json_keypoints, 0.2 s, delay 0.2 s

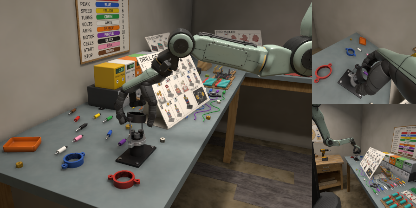R 435 462 123, -9 8 -99, 83 56 -3, 68, tips 20 12 149, 31 99 150, 8 99 149, -13 49 77. Base. Camera -204 864 443, 76 -56 -34, -59 -81 1
{"arm": {"points": [446.3, 452.6, 241.9, 399.0, 437.6, 124.2, 471.8, 486.3, 121.4], "thumb": [19.6, 12.2, 148.5], "index": [30.8, 98.6, 149.9], "middle": [8.3, 99.2, 149.5], "ring": [-13.4, 49.5, 76.8]}, "base": [0.0, 0.0, 0.000]}

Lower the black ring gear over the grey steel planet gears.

{"arm": {"points": [446.3, 451.3, 240.7, 400.8, 439.6, 122.8, 470.0, 485.0, 120.6], "thumb": [19.6, 16.4, 148.5], "index": [30.7, 95.0, 149.9], "middle": [8.3, 96.2, 149.5], "ring": [-13.5, 48.3, 79.8]}}
